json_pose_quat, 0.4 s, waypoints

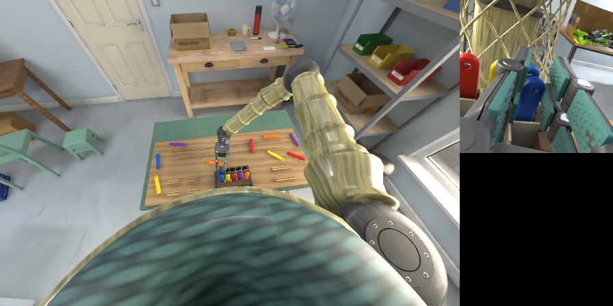R 483 -70 144, -95 31 -7, 31 95 0, 21. Base. Head -15 57. Camera 118 -19 848, 53 -14 -83, -26 -97 0
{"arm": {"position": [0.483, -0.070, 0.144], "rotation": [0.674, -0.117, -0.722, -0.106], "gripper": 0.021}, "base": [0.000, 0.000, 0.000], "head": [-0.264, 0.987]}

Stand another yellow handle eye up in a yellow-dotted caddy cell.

{"arm": {"position": [0.482, -0.070, 0.144], "gripper": 0.036}}
